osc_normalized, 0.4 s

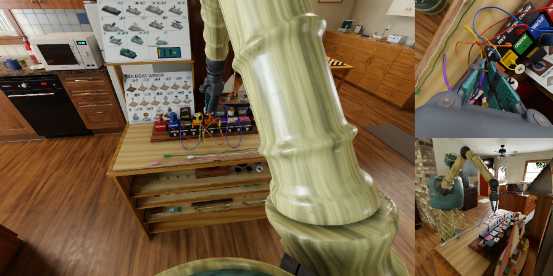R 762 -425 200, 8 4 -100, 100 2 8, 11. Base. Head -29 39. Camera 124 -43 620, 67 -38 -64, -49 -87 0

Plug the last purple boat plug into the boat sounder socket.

[0.208, -0.381, -0.039, -0.409, 0.051, 0.107, 0.99, 0.000, 0.000, 0.000, 0.000, 0.000]
